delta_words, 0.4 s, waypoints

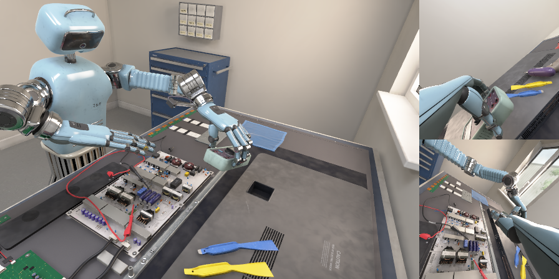R -248 388 530, -2 100 0, 86 1 52, 55, tips 58 140 61, 29 205 86, 5 219 90, -20 206 88, -45 176 76. L 73 374 582, 3 99 -14, -74 11 66, 76, tips 17 -39 129, 24 -132 128, 7 -132 128, -11 -132 123, -27 -130 106. Camera 1395, 4 48 87, 100 -8 0

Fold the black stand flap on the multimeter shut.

R left 33 up 9 near 46 tipleft 1 close 1t500500500i500500499m500499502r500500500l500500500 L right 31 down 66 near 58 tipaway 7 ccw 9 tipright 10 close 16t499483501i499516500m499508498r500503500l500499500
